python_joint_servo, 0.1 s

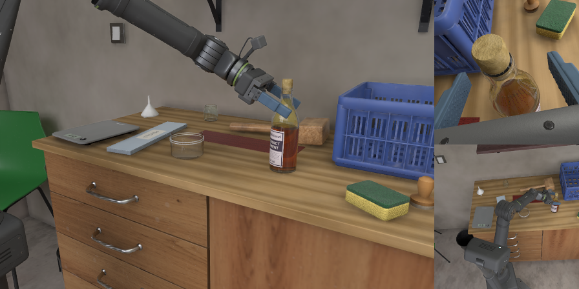R joints 43 36 83 -76 44 -78, 415 -573 151, -6 -86 -50, -100 7 0, 91. Camera -394 -684 320, 90 31 -30, 33 -94 0
arm.servo_j([0.750, 0.631, 1.451, -1.328, 0.764, -1.354])
arm.gripper.move(0.091)

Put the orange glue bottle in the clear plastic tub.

arm.servo_j([0.750, 0.642, 1.458, -1.345, 0.760, -1.331])
